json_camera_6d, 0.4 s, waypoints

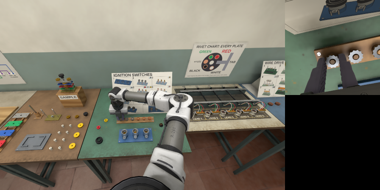R -150 161 801, 0 75 67, 100 -4 4, 23. Base. Camera 681, 0 -75 -66
{"arm": {"position": [-0.150, 0.161, 0.801], "rotation": [-0.054, -0.664, 0.746, 0.999, -0.035, 0.041], "gripper": 0.023}, "base": [0.000, 0.000, 0.000]}

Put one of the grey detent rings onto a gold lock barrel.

{"arm": {"position": [-0.148, 0.150, 0.787], "rotation": [-0.054, -0.664, 0.746, 0.999, -0.035, 0.041], "gripper": 0.015}, "base": [0.000, 0.000, 0.000]}
